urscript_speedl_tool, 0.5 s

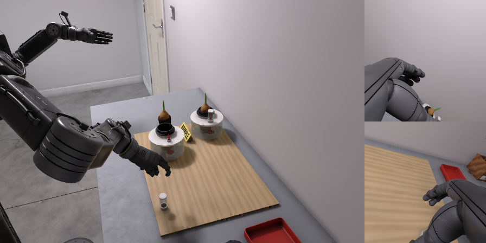R -110 617 693, 9 96 26, 96 -1 -28, 75, tips 13 -5 105, 20 83 106, 5 83 105, -9 34 55, -18 33 50. L -356 328 1232, 82 3 -57, -55 -27 -79, 81, tips 13 10 103, 18 -89 104, 3 -89 105, -11 -90 102, -24 -88 86. Base. Camera 746, -2 53 85, 100 4 0

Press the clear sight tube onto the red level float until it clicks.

speedl(in_tool([-0.093, 0.022, 0.013, -0.09, 0.02, 0.37]), a=5) # right
rq_move(19) # right
set_thumb([0.000, 0.000, 0.000]) # right
set_index([0.000, 0.000, 0.000]) # right
set_middle([0.000, 0.000, 0.000]) # right
set_ring([0.000, 0.000, 0.000]) # right
set_little([0.000, 0.000, 0.000]) # right
speedl(in_tool([0.000, 0.000, 0.000, 0.00, 0.00, 0.00]), a=5) # left
rq_move(0) # left
set_thumb([0.000, 0.000, 0.000]) # left
set_index([0.000, 0.000, 0.000]) # left
set_middle([0.000, 0.000, 0.000]) # left
set_ring([0.000, 0.000, 0.000]) # left
set_little([0.000, 0.000, 0.000]) # left
set_base([0.000, 0.000, 0.000])
